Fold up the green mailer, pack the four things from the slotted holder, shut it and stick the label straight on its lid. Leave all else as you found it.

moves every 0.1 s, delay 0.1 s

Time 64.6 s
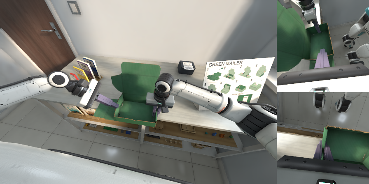C549 R527630317500600500401500515008e592566279 L473607317568573501487514402000e372554266 E511549

Le504518496
Le505520495
Le507522495
Le509524495
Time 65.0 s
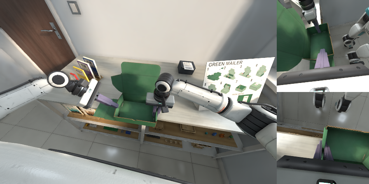C549 R527630317500600500401500515008e592566279 L473607317568573501487514402000e374561264 E511549

L498502499502502500540e508524492
L493505497508506499540e501513485
L489508495513510499540e493499480
L488508494515511498540e490492479
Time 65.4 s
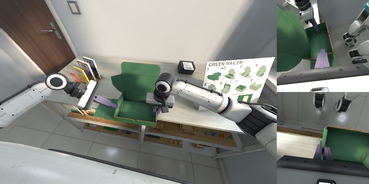C549 R527630317500600500401500515008e592566279 L471609316569573503481522404000e376570259 E511549

L489508494515511498540
L489508494515511498539
L488508494515511498500
L488509494515511498500
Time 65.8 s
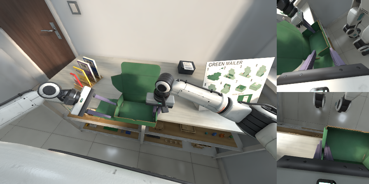C549 R527629317500600500401500515008e592566279 L466612314572569508466544417060e372567250 E511549

L489509494514511498500
L489508494514511499500
L488508493515511499500
L488508493515511498500
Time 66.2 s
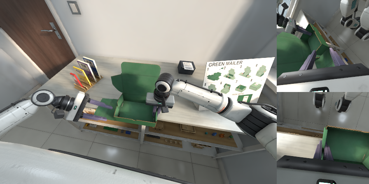C549 R527629317500600500401500515008e592566279 L460616311575565511455562436060e372569240 E511549

L488508493514511498500
L489508494514511498500
L489508494515511498500
L488509493515511499500
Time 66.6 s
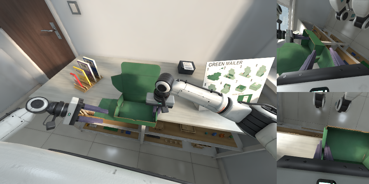C549 R527629317500600500401500515008e592566279 L455619308579560512449576460060e375574230 E511549

L488508493515511499500
L489508493515511498500
L490508493514511498500
L490507494512510499500
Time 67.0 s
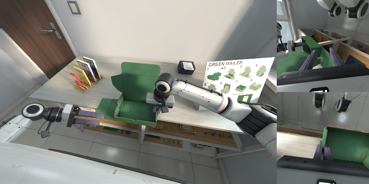C549 R527629317500600500401500515008e592566279 L450623304583554512447584488060e379578224 E511549

L493509495509507496500
L501516497504502490500
L506522498500499485500
L507523498498498482500
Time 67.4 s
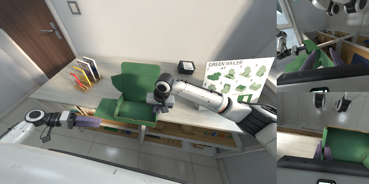C549 R527629317500600500401500515008e592566279 L449629302589543511456590501060e383583221 E511549

L507524499498498482500
L508525501499499483500
L510526502500501483500
L511527503500502483500e524521534
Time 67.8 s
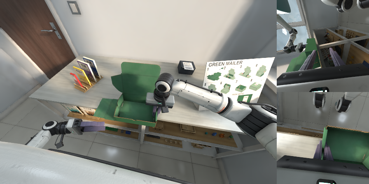C549 R527629317500600500401500515008e592566279 L452639302598516512484599499060e394595225 E511549

L511524509500502486500e522516541
L512513525500501493500
L513504535
L508501525
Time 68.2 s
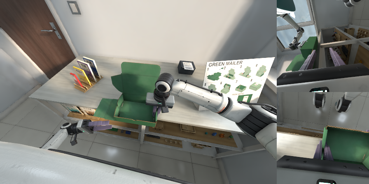C549 R527630317500600500401500515008e592566279 L457647310600498510502600501060e404603243 E511549

L502498511499500504500
L496486504499502510500
L493476501499504516500
L495479500499504518500
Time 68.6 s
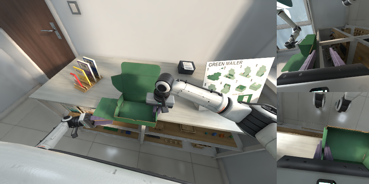C549 R527630317500600500401500515008e592566279 L458642315599509507491600499060e403602246 E511549

L496486501500503517500
L496488502500504517500
L496488502500504517500
L497488503500504517500
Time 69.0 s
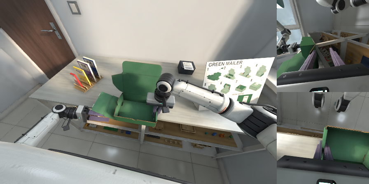C549 R527629317498600500401498516008e593566278 L456636315593537501463593500060e391594242 E511549

L497488503500504517500
L499487505501504516500
L501486505501504516500
L501486506501504517500
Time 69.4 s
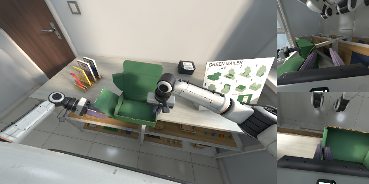C549 R527629317497600500402497517008e593566278 L455631317579561496439579504060e383585246 E511549

L502486507501504517500
L504485508501503516500
L506485509501503516500
L508485511502503516500
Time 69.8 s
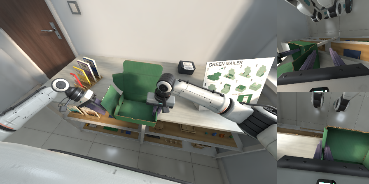C549 R527629317498600500401498517008e593566278 L456625319559581493420559509060e380578257 E511549

L509486512502502516500
L508489511502501513500
L506487509502500509500
L505473510505499506500
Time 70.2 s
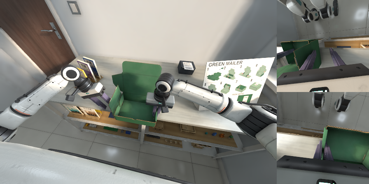C549 R527630317499600500401499517008e592566279 L459619324539592495409539513060e386577271 E511549

L507463510507498505500
L514475505505498506500
L521495499502499508500e518497524
L524508497502500511500e519493526
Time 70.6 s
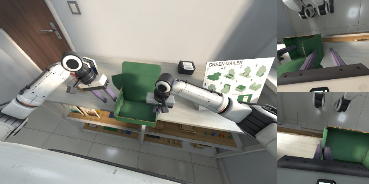C549 R527629317500600500401500516008e592566279 L464608327529596503405528514060e391574280 E511549

L525515496502500512500e522492526
L525522496501500513500e527494527
L522526497499501513500e530494526
L512524498498501511500e522494518
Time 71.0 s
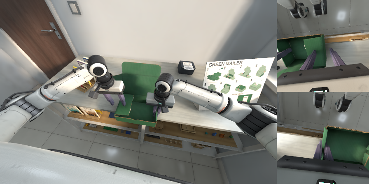C549 R528629317500600500401500516008e592566279 L474615326509599505401508514059e401571292 E511549

L504523498498500507500e512499508
L500518499
L498511499499500502500
hold
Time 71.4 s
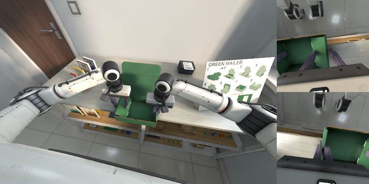C549 R528629317500600500401500516008e592566279 L476621325500600503401500515060e407570297 E511549

hold
L492515501499500501500
L486528502497500501500
L489524502
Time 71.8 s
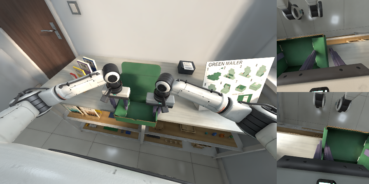C549 R528629317500600500401500516008e592566279 L473626326499600502401499515060e406570297 E511549

L497514501499500499500
L500507500
hold
hold
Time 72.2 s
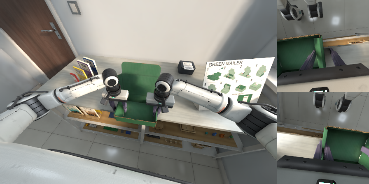C549 R528629317500600500401500516008e592566279 L472631326500600500401500515060e404572294 E511549

hold
L499496500500500500460
L499492500500500500460
L499493501500500500460
hold
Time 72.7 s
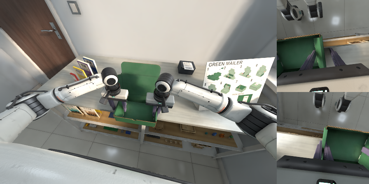C549 R527629317500600500401500515008e592566279 L472629326500600500401500515054e404572294 E511549

L500500500500500500460
L499500501500500500477
hold
hold
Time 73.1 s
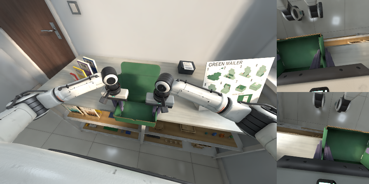C549 R527629317500600500401500516008e592566279 L472629326500600500401500515011e404572294 E511549

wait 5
L502500500
hold
hold
hold
R504500507500499500505 L506498507500499500505
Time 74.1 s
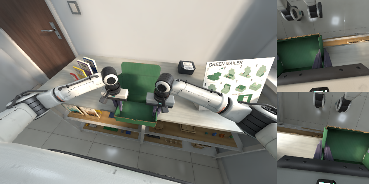C549 R527629317500600500401500516008e592566279 L472629326500600500401500515008e404572294 E511549

R509498517 L511497515
R514497525500500500500 L516497524500500499500
R517498530 L519499530501501499500
R519500532 L521499533
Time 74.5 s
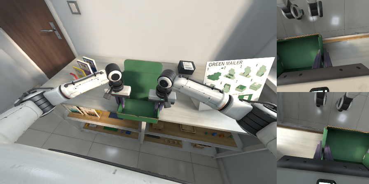C549 R531629323500600499401500515008e592564280 L476628332500600499401500515009e410571298 E511549

R519500531501501500500 L521500532
R516500525 L518500526501501499500
R511500518 L513500518
R505503510e498496502 L507505510
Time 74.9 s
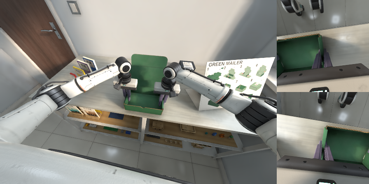C549 R540629336500600499401500516009e590562281 L484628345499600499401500516009e422569304 E511549

R500507503 L502511503
R498510500 L500513500
R498516500 L500519500
R499522500 L500525500
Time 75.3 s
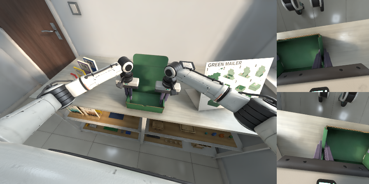C549 R541630340500600500401500516009e589561283 L486629349500600500401500516009e425570306 E511549

R499527499500500500505 L500529499499500500505
R498526499 L500527498
hold
R498518498 L500519498
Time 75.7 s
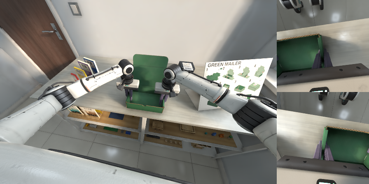C548 R541633341501600502401501516009e589563283 L486632350500600502401500516010e425571305 E511549

hold
hold
hold
hold
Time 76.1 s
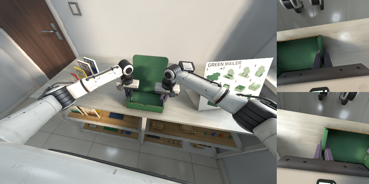C549 R541633341501600502401500516009e589563283 L486633350500600501401500516009e425571305 E511549

hold
hold
R499510499498500501513 L500510499498500500513
R499504500 L500504499
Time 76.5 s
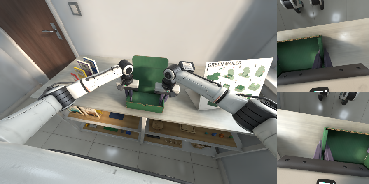C549 R541633341501600502401500516009e589563283 L486633350500600501401500516009e425571305 E511549

R499502500 L500502499
R499497500 L500497499
R499481499 L501480499
R500462499 L500462500
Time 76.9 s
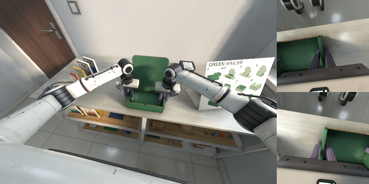C549 R541631339500600500401500516022e590562281 L486631348500600500401500516022e425571304 E511549

R500455499 L499455500e498480509
R501459500e503478506 L498459500e497476509
R506475499 L494476501e494481506
R510494498 L491495501e490490501
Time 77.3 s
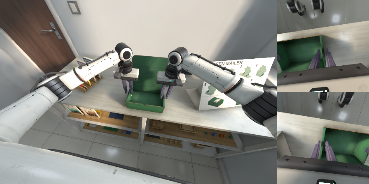C549 R541612339500600501401500516022e591554284 L485612349501600500401501516022e424562308 E511549

R507511499 L493511501500500500500
R502519500 L498518501
R500515500 L500514500
L499513500
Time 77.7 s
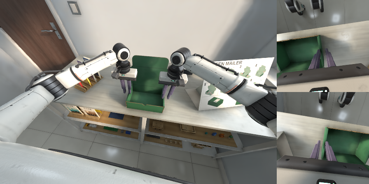C549 R544614340499600501401499516022e594554284 L483614350501600501401501516022e421561308 E511549

hold
hold
hold
hold
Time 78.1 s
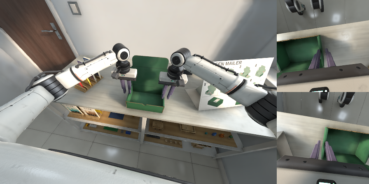C549 R543614340499600501401499516022e593555283 L483614350502600501401501516022e421561308 E511549

hold
R501487496500500499508 L496489496501500501540
R500461495503500500500 L490465493505501500540e480480500
R499440505514501505500 L477451500517505495540e452474489
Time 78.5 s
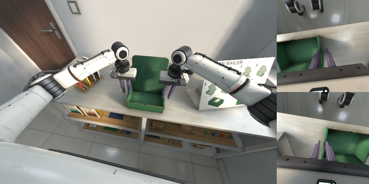C549 R543610337499600501401499516022e594554282 L482610347501600502401501517022e420560307 E511549

R500439512521499508500 L463454506527508491540e433482472
R501458512514486502500 L457459510529508489540e427491456
R502477507505473493500 L455463513527508490540e433491447
R502485504502468489500 L449475520520506494540
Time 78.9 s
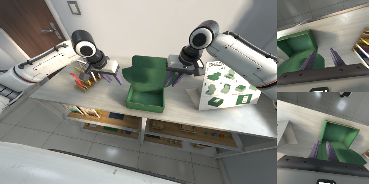C549 R544588342492597522400492501030e603546279 L466590351516590539404505528071e394552296 E511549

R502486503502467488500 L443487525513504496540
R503487504502467487500 L441493528509503497528
R503486503502467487500 L440494529509502497500
R502485503502467488500 L440493528509502497500
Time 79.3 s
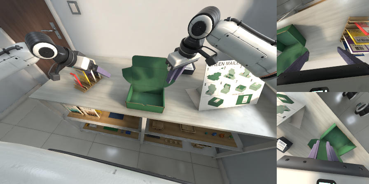C549 R545581343499597523413511452030e600540281 L441584361525580555407504536128e374545273 E511549

R502486503502468488500e497484502 L440493527510503497500
R502489503501474490500e498486501 L441493528510503497500
R501492503501481493500 L441493528509502497500
R501496502501488496500 L446495527510502497500
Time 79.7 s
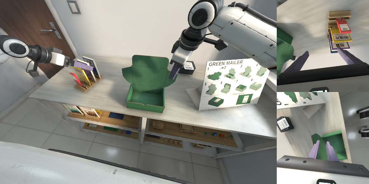C549 R546575345504596526445524420030e599533282 L414580374532569565409504540128e368538260 E511549

R501498501501495498500 L454500526511502497500
L469508527512503497500
R500500500500500500500 L484515527512503497500
L493514519509502498500
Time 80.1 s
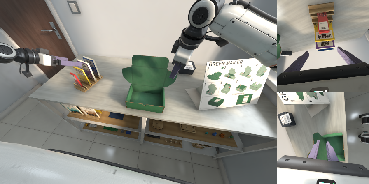C549 R546574345505596528452526417030e599532282 L396582385538556574411502545128e368539260 E511549

L497507509505501499500
hold
hold
hold
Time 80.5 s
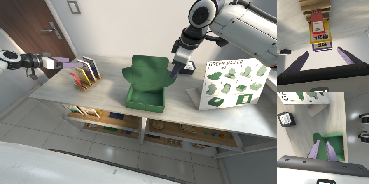C549 R546574345504596528452526416030e599532282 L395584389540550577411500546128e369543263 E511549

hold
L507515510501500500500e505507510
L513529519
L514530521
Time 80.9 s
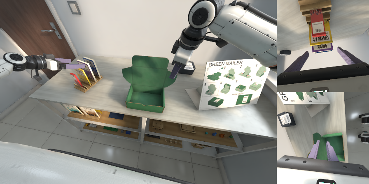C549 R546575345504596528452526417030e599532282 L397589392540550577411500547128e370545265 E511549

L511524517
L508513512
L504506507
hold
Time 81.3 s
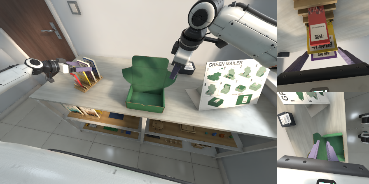C549 R546575345504596528452526417030e599532282 L401598399541549577411500547128e375553272 E511549

L500501500
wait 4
L499500500
hold
hold
